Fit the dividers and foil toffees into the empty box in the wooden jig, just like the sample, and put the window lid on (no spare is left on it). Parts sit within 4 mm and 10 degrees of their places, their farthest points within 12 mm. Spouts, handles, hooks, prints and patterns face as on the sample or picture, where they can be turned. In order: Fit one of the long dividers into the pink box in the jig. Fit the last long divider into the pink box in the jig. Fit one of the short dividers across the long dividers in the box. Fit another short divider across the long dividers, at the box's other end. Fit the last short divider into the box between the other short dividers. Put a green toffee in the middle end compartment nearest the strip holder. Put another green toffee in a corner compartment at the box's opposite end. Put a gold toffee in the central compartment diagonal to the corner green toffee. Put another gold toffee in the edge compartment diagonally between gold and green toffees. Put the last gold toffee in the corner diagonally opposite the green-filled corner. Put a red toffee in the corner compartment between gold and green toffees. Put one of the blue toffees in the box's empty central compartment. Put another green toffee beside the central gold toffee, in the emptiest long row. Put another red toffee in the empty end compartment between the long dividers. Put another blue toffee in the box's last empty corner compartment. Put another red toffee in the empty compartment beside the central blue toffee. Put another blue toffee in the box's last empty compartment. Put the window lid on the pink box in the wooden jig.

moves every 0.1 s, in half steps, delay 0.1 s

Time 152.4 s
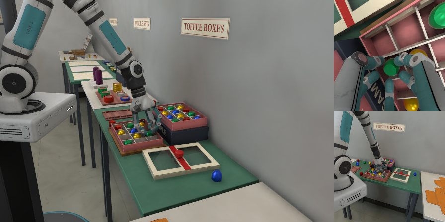C520 R479606485528595489450525583039t500472646i526491647m516522647r484523646l474491646e400468469

R463468523496494506500
R442468536493490511500
R427480549491486513500
R418492558489482515500
R414498560487482517500
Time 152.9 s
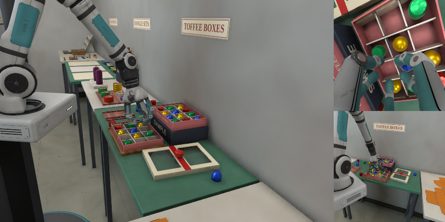C520 R467599493523596486442525578041t500471647i527491647m517523647r483523646l473491646e391465470

R412500560487482517500
R412500560487482515500
R414500558487484515500
R421500553487486513500
R435500545489486511500
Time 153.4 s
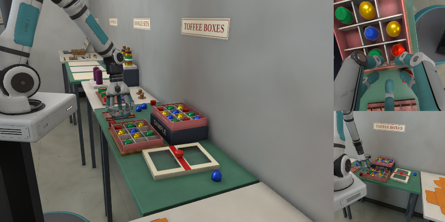C520 R444599509513596476427526563041t500471647i527491647m517523647r483523647l473491646e386465476

R458504529495490508500
R479506513498496504500
R492504503
hold
hold
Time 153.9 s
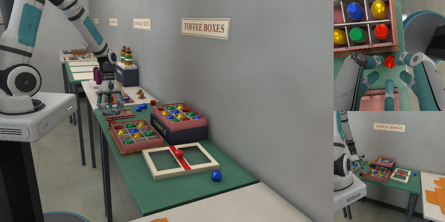C520 R433600516510595471421525556041t500471647i527491647m517523647r483524647l473491646e385465480

R500512496500502500500
R499526492
R501536490500502502500
R503538488
R503528490
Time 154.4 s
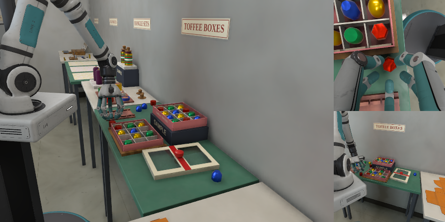C520 R433606515509595471422525557041t500471647i527491647m517523647r483524647l473491646e388467483

R499516492
hold
hold
R500498498
Rt500503500i497501500m497497500r502497500l503501500
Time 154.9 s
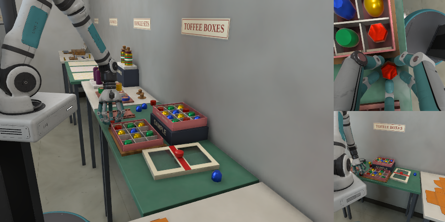C520 R434610514508595471422524557041t500471647i527491647m517523647r483524647l473491646e390468485

Rt500507500i493502500m495494500r504495500l506502500
Rt500510500i490503500m494492500r506492500l509503500
Rt500508500m497496500r505493500l508503500
Rt500503498i495502497m497495497r503496497l504501498
Rt500505496i491503494m494492494r505493494l507502495
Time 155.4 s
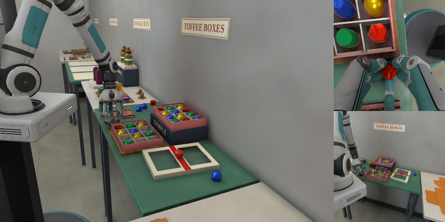C520 R434610514508595471422524557029t500479648i521493648m513519648r487519648l479493647e390468485

Rt500504497i493502495m495493495r504494495l506502496
Rt500503498i495502497m497495497r503496497l504501497
Ri496502498m497496498r503497498l503501498
hold
hold
